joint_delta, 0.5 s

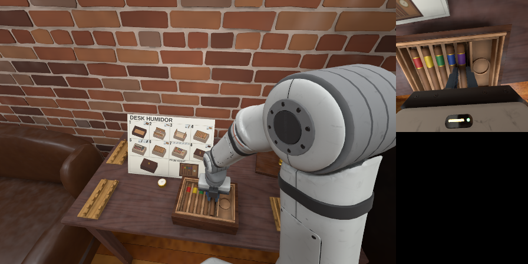R joints -37 17 133 0 30 30, 355 219 82, 0 -1 -100, 13 -99 1, 19. Torso joints 445. Base. Camera 5 175 707, 74 22 -64, 29 -96 0

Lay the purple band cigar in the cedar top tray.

R496486495501518502499 B500500500
